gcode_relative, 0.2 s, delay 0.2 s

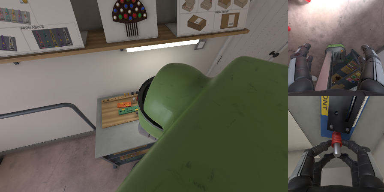R 85 -801 904, -24 -17 -95, 58 -81 0, 20, tips 18 -16 147, 18 21 147, -18 6 143, -18 -5 143. L 47 569 1060, 0 0 -100, 100 -9 0, 126, tips 18 74 147, 18 -74 147, -18 -74 147, -18 74 147. Base. Head -60 52. Camera 68 -68 1662, 31 -54 -78, -87 -50 0

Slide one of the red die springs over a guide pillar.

T1 G91 G1 X0.0 Y1.1 Z0.5 A0.0 B0.0 C0.0 S22.9
T1 M100 (thumb) 0.0 -2.8 0.6
T1 M100 (index) 0.0 4.9 1.1
T1 M100 (middle) 0.0 3.2 0.8
T1 M100 (ring) 0.0 -2.9 0.7
